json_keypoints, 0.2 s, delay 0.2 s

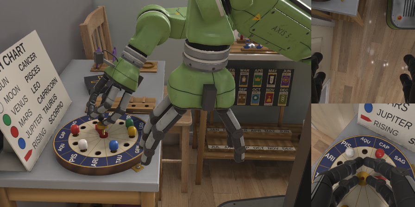R 612 36 86, 57 24 -79, 40 -92 0, 0, tips 18 -6 146, 18 7 146, -18 12 148, -18 -15 148. L 453 312 172, 5 -6 -100, -100 2 -6, 126, tips 18 74 147, 18 -74 147, -18 -74 147, -18 74 147. Camera 563 709 474, -12 -87 -47, -99 13 0
{"right": {"points": [544.2, 6.7, 181.0, 608.3, 44.9, 86.4, 616.2, 26.6, 86.5], "thumb": [18.4, -5.7, 146.3], "index": [18.4, 7.3, 146.1], "middle": [-18.4, 12.1, 148.0], "ring": [-18.4, -15.1, 147.8]}, "left": {"points": [446.0, 319.2, 291.3, 379.7, 313.0, 167.6, 525.5, 310.4, 175.8], "thumb": [18.4, 74.0, 146.6], "index": [18.4, -74.1, 146.5], "middle": [-18.4, -74.1, 146.5], "ring": [-18.4, 74.1, 146.5]}}

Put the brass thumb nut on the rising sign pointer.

{"right": {"points": [544.1, 4.5, 170.9, 608.2, 42.7, 76.4, 616.1, 24.3, 76.4], "thumb": [18.4, -3.0, 145.2], "index": [18.4, 3.3, 144.2], "middle": [-18.4, 3.0, 144.7], "ring": [-18.4, -6.0, 144.7]}, "left": {"points": [446.0, 319.2, 291.2, 379.7, 313.0, 167.5, 525.5, 310.3, 175.7]}}
